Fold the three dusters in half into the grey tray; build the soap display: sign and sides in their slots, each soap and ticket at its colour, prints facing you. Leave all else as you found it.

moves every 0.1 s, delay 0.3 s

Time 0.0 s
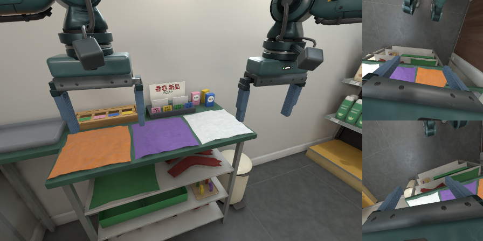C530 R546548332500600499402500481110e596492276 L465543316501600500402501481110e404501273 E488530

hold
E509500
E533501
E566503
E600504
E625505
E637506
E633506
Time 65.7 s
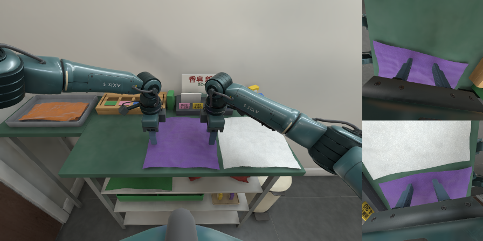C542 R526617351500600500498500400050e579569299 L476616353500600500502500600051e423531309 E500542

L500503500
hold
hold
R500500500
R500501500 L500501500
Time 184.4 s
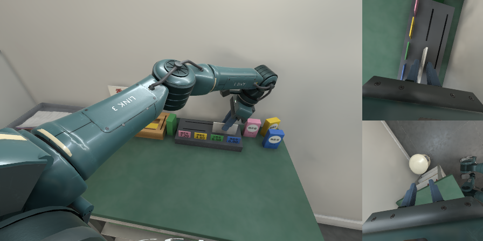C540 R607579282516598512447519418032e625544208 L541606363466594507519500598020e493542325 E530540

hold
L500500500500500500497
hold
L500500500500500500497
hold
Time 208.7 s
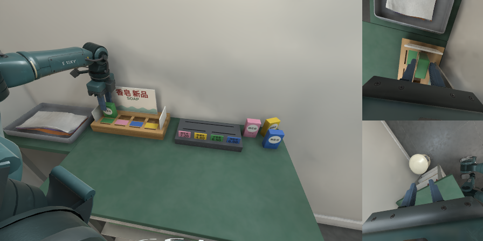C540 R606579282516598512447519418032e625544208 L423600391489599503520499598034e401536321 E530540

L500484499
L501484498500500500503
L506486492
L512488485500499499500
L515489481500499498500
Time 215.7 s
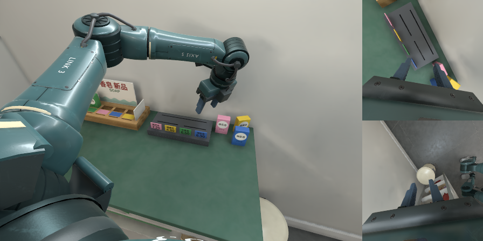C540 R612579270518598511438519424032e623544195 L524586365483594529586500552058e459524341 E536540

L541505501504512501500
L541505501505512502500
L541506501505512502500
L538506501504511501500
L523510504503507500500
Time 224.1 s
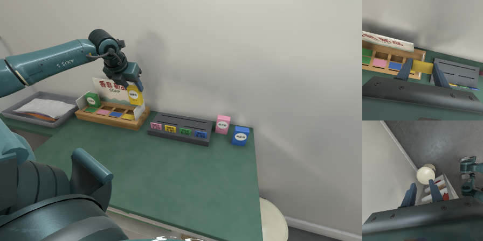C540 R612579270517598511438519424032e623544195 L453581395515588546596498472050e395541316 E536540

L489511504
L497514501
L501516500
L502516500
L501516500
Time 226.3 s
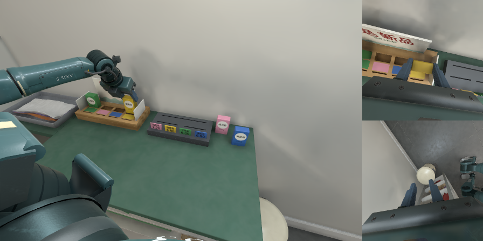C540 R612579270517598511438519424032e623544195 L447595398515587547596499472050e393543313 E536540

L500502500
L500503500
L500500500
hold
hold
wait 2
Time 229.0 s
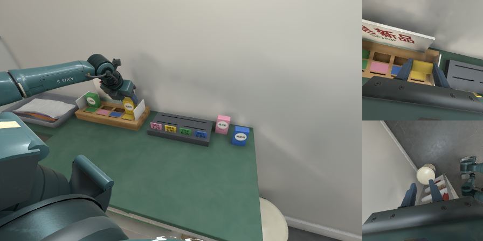C540 R612579270517598511438519424032e623544195 L447598398515587547596499472050e393543313 E536540

L500502500
L500502500
hold
L500502500
hold
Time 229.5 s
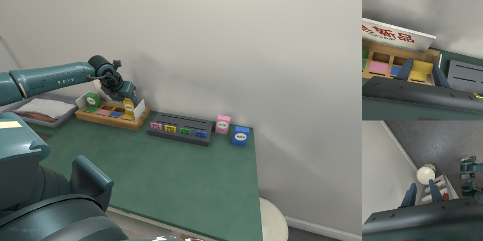C540 R612579270517598511438519424032e623544195 L447599398515587547596499472050e393543313 E536540

hold
L500500500
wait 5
L500500500500500500510
L500500500500500500504
hold
hold
L500498499
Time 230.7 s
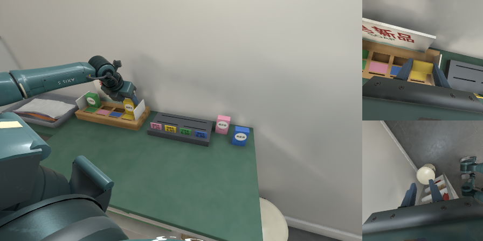C540 R612579270517598511438519424032e623544195 L447599398515587547596499472052e393543314 E536540

L499491497
L499485495
L499482494
L499483495
L499490498
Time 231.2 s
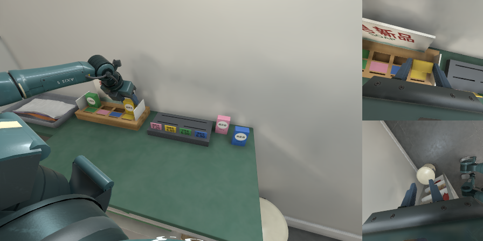C540 R612579270517598511438519424032e623544195 L446598398515587547596499472054e392543313 E536540

hold
L500500500
hold
L504500498499498500500
L516498493497492499500
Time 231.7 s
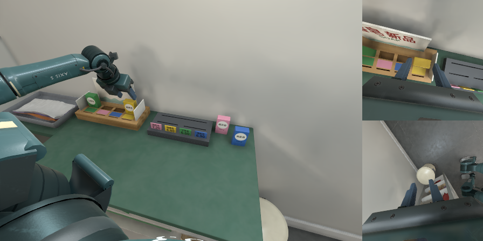C540 R612579270517598511438519424032e623544195 L446591396515587547596499471054e391543311 E536540

L527496489495486499497
L531495486494483500500
L531495486494482500500
L531496485494482499500
L532496485494483499497
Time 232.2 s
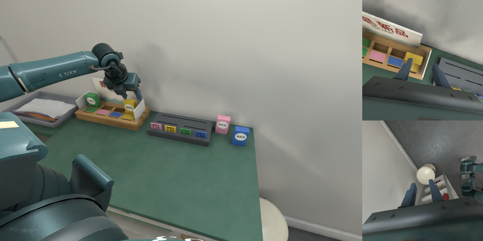C540 R612579270517598511438519424032e623544195 L454590392509590544599497485051e394542315 E536540

L532495486494483500500
L532495486494483500500e529484522
L532496485494482499500e529485520
L531495485494482499496
L532496485494483499500
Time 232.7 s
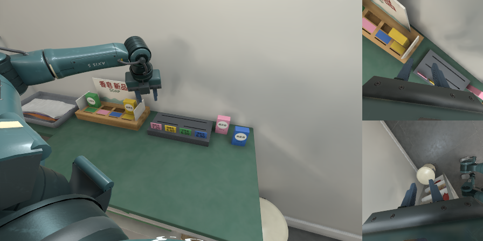C540 R612579270518598511438519424032e623544195 L470588384497594534598497518048e406537326 E536540

L533496487494483499500
L535499490496483497500
L536503494497484496500
L536504496498484495500
L537504496498484495496e531496509
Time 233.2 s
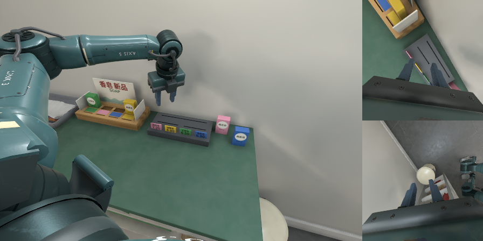C540 R612579270518598511438519424032e623544195 L487586376489597521588499548044e422531336 E536540

L537504495498484495500
L537504496499485496495
L537504496499485496500
L537504496498484495500
L537503496498484495500
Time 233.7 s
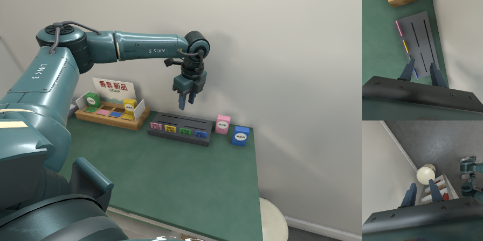C540 R612579270517598511438519424032e623544195 L507588373492599514569496572039e439529341 E536540

L537504496498484495500
L538504496499485495500
L535506497499486496497
L527512500499489497500
L519518504498493497500
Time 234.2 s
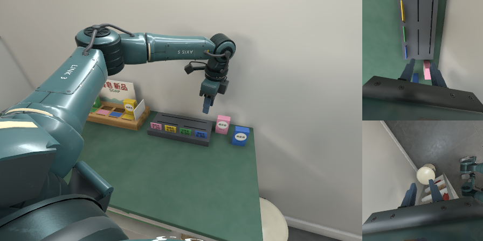C540 R612579270518598511438519424032e623544195 L529590370497600508543494590039e459531342 E536540

L515521506499495497500
L513518505499495497500
L508510503
hold
hold
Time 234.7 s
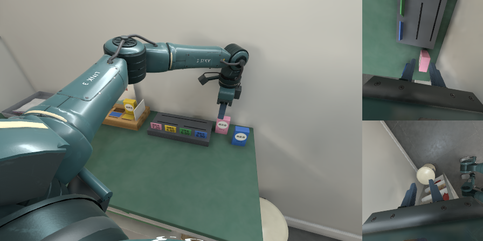C540 R612579270517598511438519424032e623544195 L540599371501600504528495596036e469536341 E536540

hold
L501501500
L501504500
L501506501500500501500
L500506501
L501506501
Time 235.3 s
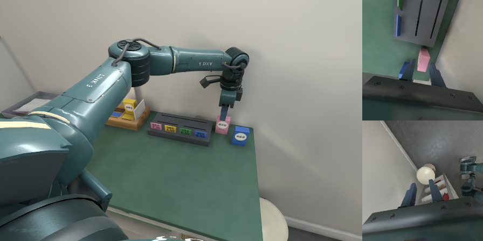C540 R612579270517598511438519424032e623544195 L541600372502600504528495596036e470537341 E536540

L500506501
L500506500
L500505500
L500506500
L500506500
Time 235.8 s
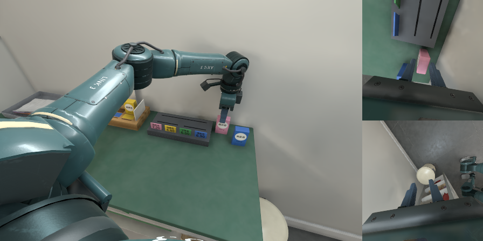C540 R612579270517598511438519424032e623544195 L541603372501600504528496596036e472538341 E536540

L500505500
hold
L500501500
hold
hold
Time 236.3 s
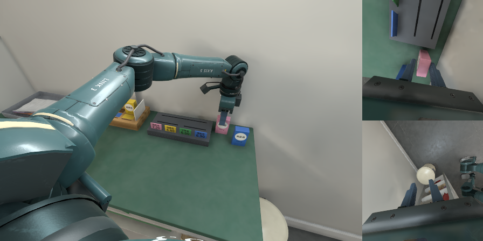C540 R612579270517598511438519424032e623544195 L541606372501600504528495596036e472539341 E536540

L500500500500501500496
hold
L500500500500500500500
L500500500500500500496
hold
L500500500500500500496
hold
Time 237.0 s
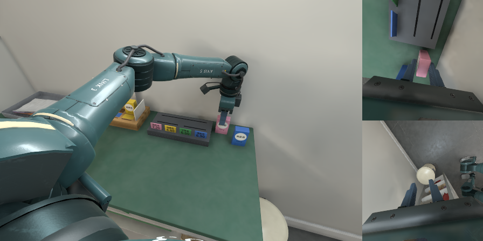C540 R612579270517598511438519424032e623544195 L541606372501600504528495596028e472540341 E536540

L500500500500500500496
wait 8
L500493499
L500487498
L500483498
L499483498
L499483498e499488500
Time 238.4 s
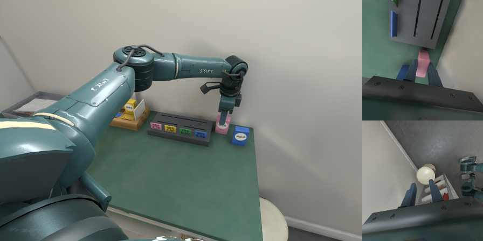C540 R612579270517598511438519424032e623544195 L541605372501600504529496596026e472539341 E536540

L498484499
L492482501
L484481503499499500500
L480479504498499500500
L480479504498500501500
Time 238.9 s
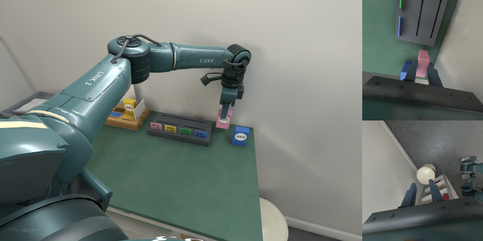C540 R612579270517598511438519424032e623544195 L541596371501600505529495596026e470534341 E536540

L481479504498500501500
L479481505
L472487507499500500500
L465494508
L462497509
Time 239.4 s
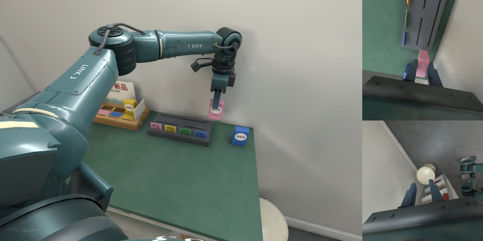C540 R612579270517598511438519424032e623544195 L531586373500600502528498596026e462529342 E536540

L462497509
L462497509
L461497509
L461497509
L462497509
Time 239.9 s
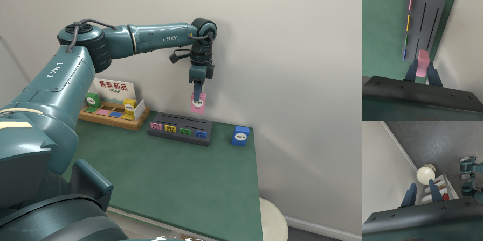C540 R612579270517598511438519424032e623544195 L513582378501600501528498596026e447529342 E536540

L462497509
L462497509
L462497509
L462497509
L461497509
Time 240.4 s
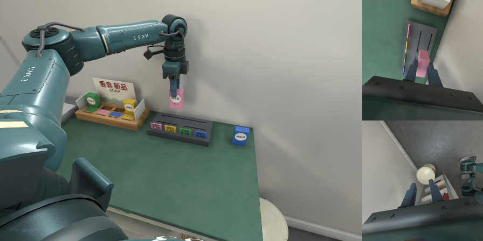C540 R612579270517598511438519424032e623544195 L493580383501600502528498596026e431530339 E536540

L461497509
L462497510499500500500e483498490
L462497510e485500491
L463498509e486502492
L464500509
